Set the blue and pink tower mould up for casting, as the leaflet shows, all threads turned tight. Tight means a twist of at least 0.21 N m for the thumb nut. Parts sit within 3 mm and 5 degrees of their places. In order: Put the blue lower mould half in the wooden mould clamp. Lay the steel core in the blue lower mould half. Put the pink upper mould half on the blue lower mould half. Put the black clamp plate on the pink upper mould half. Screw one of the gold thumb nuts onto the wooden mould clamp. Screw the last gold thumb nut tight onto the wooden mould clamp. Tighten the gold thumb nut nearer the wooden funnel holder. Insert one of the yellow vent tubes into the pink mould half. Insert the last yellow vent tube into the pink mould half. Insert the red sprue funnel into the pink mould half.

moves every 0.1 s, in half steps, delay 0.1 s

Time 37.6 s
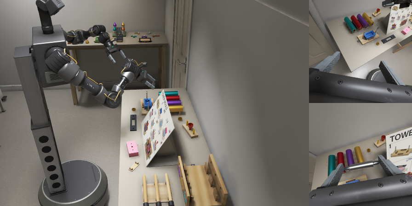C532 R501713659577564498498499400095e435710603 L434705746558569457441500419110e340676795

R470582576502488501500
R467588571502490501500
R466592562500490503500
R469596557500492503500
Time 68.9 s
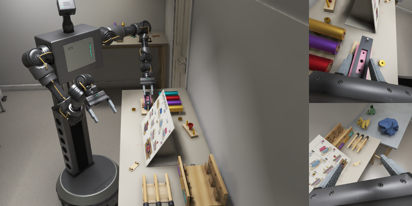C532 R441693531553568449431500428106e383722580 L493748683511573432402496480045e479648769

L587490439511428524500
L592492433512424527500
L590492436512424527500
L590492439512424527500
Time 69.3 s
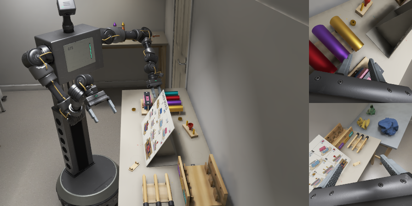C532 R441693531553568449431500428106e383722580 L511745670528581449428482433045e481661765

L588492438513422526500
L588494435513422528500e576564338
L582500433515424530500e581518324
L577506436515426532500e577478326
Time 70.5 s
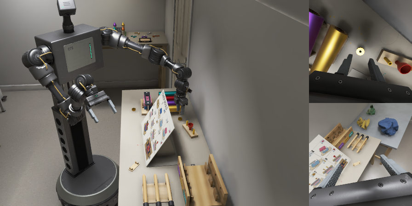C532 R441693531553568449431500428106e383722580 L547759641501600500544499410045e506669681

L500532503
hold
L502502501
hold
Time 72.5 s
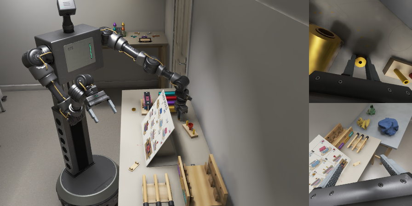C532 R441693531553568449431500428106e383722580 L548774642500600500543500409027e497678662

hold
hold
hold
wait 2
L497482500e523488539
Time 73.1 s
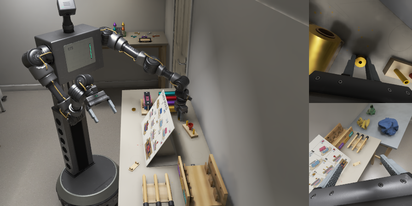C532 R441693531553568449431500428106e383722580 L548774642500600500543500409027e497678662

L500460500e539476570
L504430501e545460582
L499410502
L489396504499492502500
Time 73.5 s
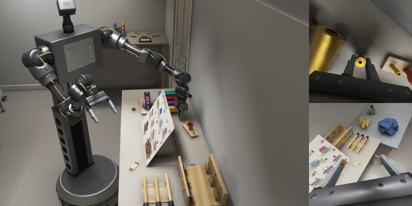C532 R441693531553568449431500428106e382722580 L548767642500600500542500409027e503673674

L477392507499480502500e531442571
L458400515502462501500e523440577
L437412524502444501500e518444581
L425424530500432503500e510448580
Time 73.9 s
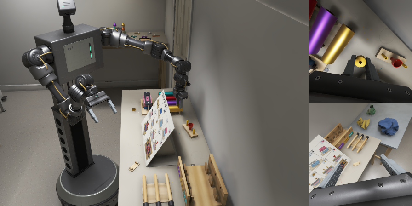C532 R441693531553568449431500428106e382722580 L543745643501600500555499417027e510661690

L418428532499426502500e507438575
L411438534500422503500e503438564
L407448533500418503500e498440557
L402460537500410503500e497442549
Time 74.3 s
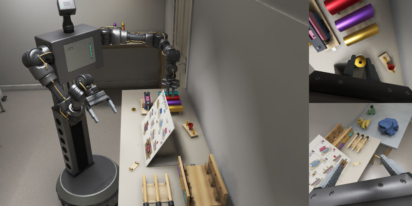C532 R441693531553568449431500428106e383722580 L529731649502600499586498449027e511649706

L398476538500406503500e496442540
L395494539499404504500e495446532
L398512538499406504500e494460513
L408538534500416503500e501492506
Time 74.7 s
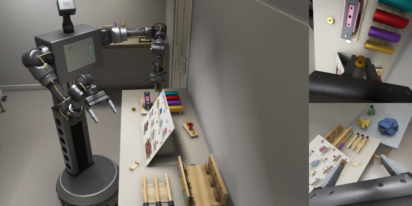C532 R441693531553568449431500428106e383722580 L506724658502600499598499520027e510637715

L428564527500434503500
L455576515499460502500
L481578508500482500500
L496566502
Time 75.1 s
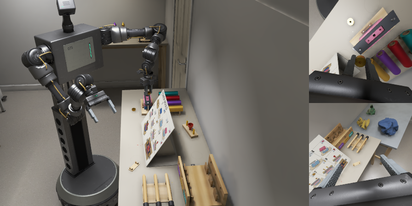C532 R441693531553568449431500428106e382721580 L491736664501600499578500563027e511641715

L500552500
L498532499
hold
hold
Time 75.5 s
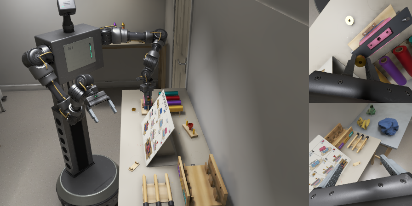C532 R441693531553568449431500428106e382721580 L490747664501600500576500565027e510649713

hold
L500506500
L499512502
L499514502
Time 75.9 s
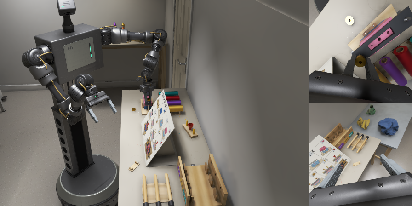C532 R441693531553568449431500428106e382721580 L490748664501600500576500565027e510649713

L500512500
L500512500
L500512500
hold
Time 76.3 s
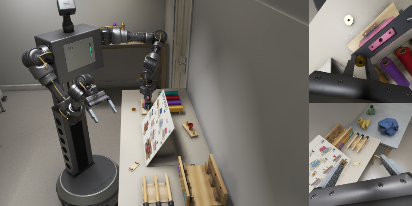C532 R441693531553568449431500428106e382721580 L490751664501600500576500565027e510651713

hold
hold
L500502500500544500500
L500502500500586500500
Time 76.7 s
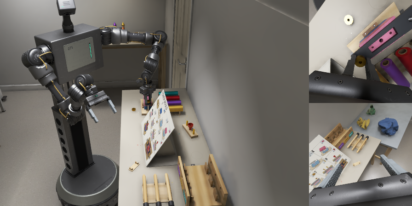C532 R441693531553568449431500428106e382721580 L490751664501600500578500562027e510652713

L500502500500604500500
L500502500502608501500
L500502500502608501500e502494494
L500502500500608500500
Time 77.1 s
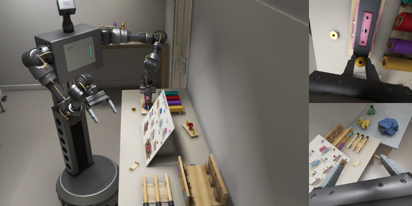C532 R441693531553568449431500428106e382721580 L490751664500600499600500501027e510652713

L500502500501608498500
L500502500501608498500e502492491
L500502500500608500500
L500502500501608498500
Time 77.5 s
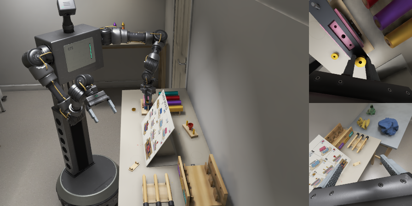C532 R441693531553568449431500428106e383722580 L491752664500600499564499423027e511650712

L500502500501608498500
L500502500500608500500e500492490
L500502500500608500500
L500502500501608498500
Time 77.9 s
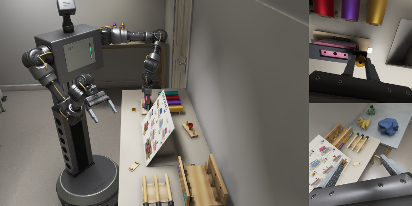C532 R441693531553568449431500428106e383722580 L491752664500600499491499400027e511649711

L500502500501608498500
L500502500501606498500e500496490
L500502500501606498500
L500502500501608498500
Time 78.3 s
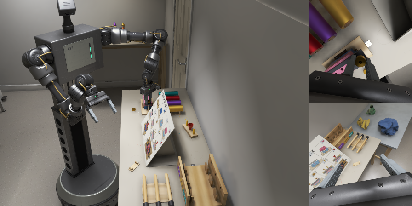C532 R441693531553568449431500428106e383722580 L491752663501600499423500436027e511648710

L499502502501606498500
L499502502501606498500e499508502
L499502502501608498500
L499502502501608498500
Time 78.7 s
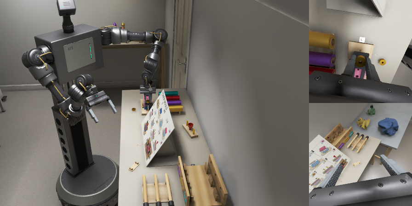C532 R441693531553568449431500428106e383722580 L490752663500600499400500509027e511648710

L499500502501606498500
L499500502501608498500
L499500502501608498500e502490488
L499500502500608497500
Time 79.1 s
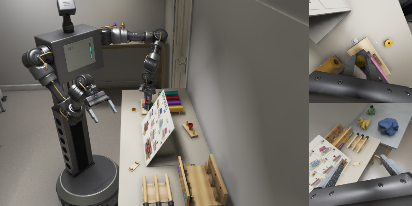C532 R441693531553568449431500428106e383722580 L490752664500600499436500577027e511648710

L500500503500606497500
L502500501501600498500
L502500501501564498500
hold
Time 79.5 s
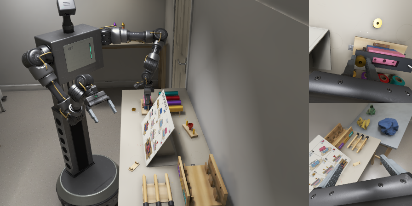C532 R441693531553568449431500428106e383722580 L490752664500600500504500600027e511647709

L500500500
hold
L500500500498500499510
L500500500498500499509
hold
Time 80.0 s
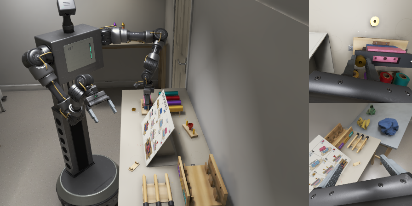C532 R441693531553568449431500428106e383722580 L490752664500600499508501600032e511647709

L500500500
L500500500501492498500
L500500500500456500500e499498494
L500500500500418500500
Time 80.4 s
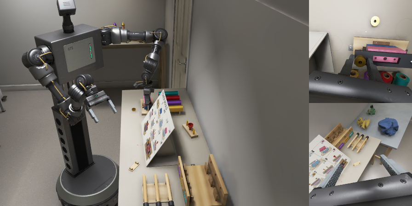C532 R441693531553568449431500428106e383722580 L490752664501600499506501600036e511647709

L500500500500398500500
L500500500499394502500
L500500500499392502500e499504504
L500500500500392500500
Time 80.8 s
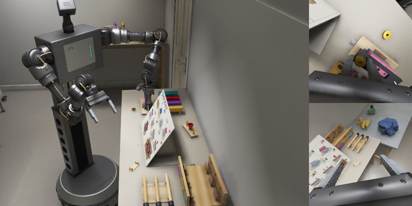C532 R441693531553568449431500428106e383722580 L490752664501600500451501587036e511648710

L500500500500394500500
L500500500500394500500
L500500500500394500500e500502500
L500500500498394499500
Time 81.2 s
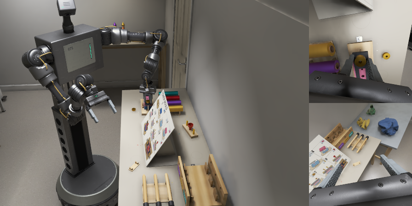C532 R441693531553568449431500428106e383722580 L490752664500600500403500526036e511649711

L500498500498394499500
L499500502500394500500
L500500500499394502500e498506503
L500500500500394500500
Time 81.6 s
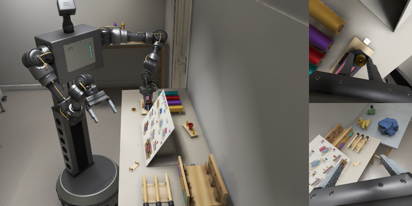C532 R441693531553568449431500428106e383722580 L490752664501600500419501442036e511650711

L498500499500392500500
L498500499500392500500e500504503
L500500500498394499500
L500500500500394500500
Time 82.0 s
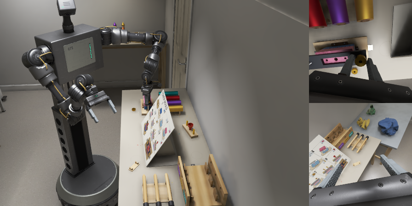C532 R441693531553568449431500428106e383722580 L490752664500600500484500401036e510651712

L500500500499394502500e499502504
L500500500499394502500
L500498500500394500500
L500500500500392500500
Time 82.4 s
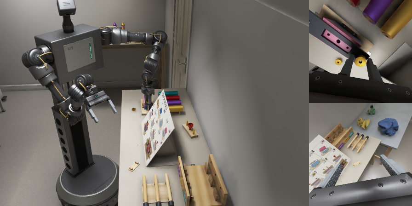C532 R441693531553568449431500428106e383722580 L490752664500600499558499418036e510652713

L500500500500394500500e500502503
L500500500500394500500
L500500500500392500500
L500500500500394500500
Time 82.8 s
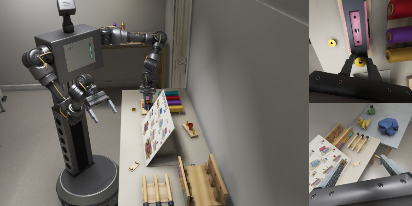C532 R441693531553568449431500428106e383722580 L490752664500600500599500483036e510653713

L500500500499392502500e499500502
L500498500499400502500
L500498500500438500500
L498500499500476500500
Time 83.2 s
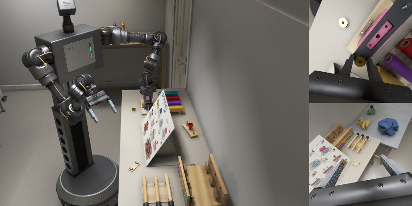C532 R441693531553568449431500428106e383722580 L491752664500600499583500556036e510654714

hold
L500500500500500500464
hold
hold
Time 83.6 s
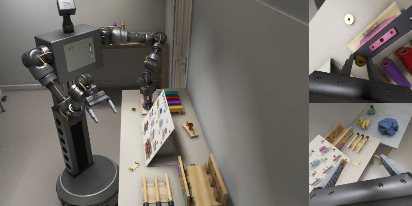C532 R441693531553568449431500428106e383722580 L490752664500600499576500565036e510654714

hold
L500500500500508500500
L500500500500544500500
L500500500500584500500
